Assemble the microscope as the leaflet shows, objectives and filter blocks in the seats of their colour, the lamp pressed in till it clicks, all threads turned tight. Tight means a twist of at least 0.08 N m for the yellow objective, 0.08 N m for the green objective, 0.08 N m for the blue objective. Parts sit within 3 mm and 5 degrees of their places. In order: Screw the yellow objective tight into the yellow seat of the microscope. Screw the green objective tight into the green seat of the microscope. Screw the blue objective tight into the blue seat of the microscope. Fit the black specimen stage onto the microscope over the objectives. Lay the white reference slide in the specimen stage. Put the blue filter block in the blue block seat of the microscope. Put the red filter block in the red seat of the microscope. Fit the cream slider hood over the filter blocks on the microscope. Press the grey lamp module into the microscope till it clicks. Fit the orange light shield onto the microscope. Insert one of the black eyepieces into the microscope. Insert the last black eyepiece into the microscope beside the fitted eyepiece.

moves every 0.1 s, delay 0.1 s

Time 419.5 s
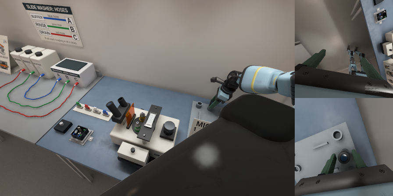C544 R597654394477597511546500589037e612562321 L387567254500600501585500553110e365540185 E468544

R501500500500500500467
R500498500
R500486500
R497473500
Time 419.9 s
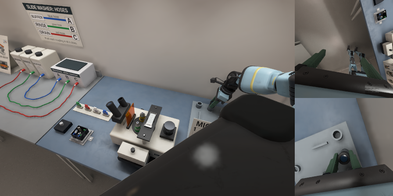C544 R597653394477597511546500589032e612561320 L387567254500600501585500553110e365540185 E468544

R484470497
R468474495499500499500
R455477493498499496500
R446478491497498494500
